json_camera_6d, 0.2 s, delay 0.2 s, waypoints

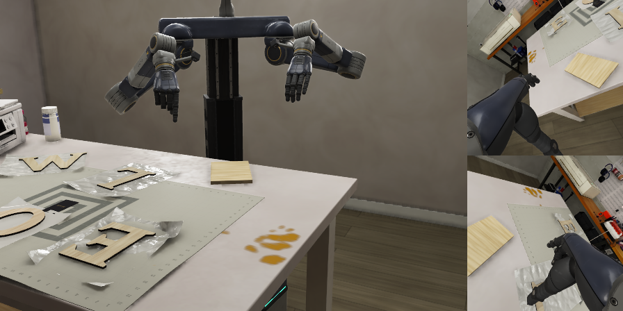R -188 -127 1513, 2 96 29, 19 28 -94, 72, tips 15 -12 123, 16 105 124, 6 43 74, -10 40 66, -22 39 60. L 200 -191 1598, 2 96 29, 30 -29 91, 96, tips 15 32 110, 21 -125 110, 4 -127 112, -13 -127 108, -29 -121 88. Camera 499, -2 -96 -29
{"right": {"position": [-0.188, -0.127, 1.513], "rotation": [0.982, -0.071, 0.174, 0.187, 0.279, -0.942], "gripper": 0.072, "thumb": [0.015, -0.012, 0.123], "index": [0.016, 0.105, 0.124], "middle": [0.006, 0.043, 0.074], "ring": [-0.010, 0.040, 0.066], "little": [-0.022, 0.039, 0.060]}, "left": {"position": [0.200, -0.191, 1.598], "rotation": [-0.952, -0.068, 0.298, 0.304, -0.285, 0.909], "gripper": 0.096, "thumb": [0.015, 0.032, 0.110], "index": [0.021, -0.125, 0.110], "middle": [0.004, -0.127, 0.112], "ring": [-0.013, -0.127, 0.108], "little": [-0.029, -0.121, 0.088]}}

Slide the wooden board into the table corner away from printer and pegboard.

{"right": {"position": [-0.188, -0.127, 1.513], "rotation": [0.982, -0.071, 0.174, 0.187, 0.278, -0.942], "gripper": 0.071, "thumb": [0.015, -0.012, 0.123], "index": [0.016, 0.106, 0.124], "middle": [0.006, 0.043, 0.075], "ring": [-0.010, 0.040, 0.066], "little": [-0.021, 0.039, 0.060]}, "left": {"position": [0.139, -0.141, 1.578], "rotation": [-0.809, -0.151, 0.568, 0.587, -0.244, 0.772], "gripper": 0.096, "thumb": [0.015, 0.032, 0.110], "index": [0.021, -0.126, 0.110], "middle": [0.004, -0.127, 0.111], "ring": [-0.013, -0.127, 0.108], "little": [-0.030, -0.123, 0.087]}}
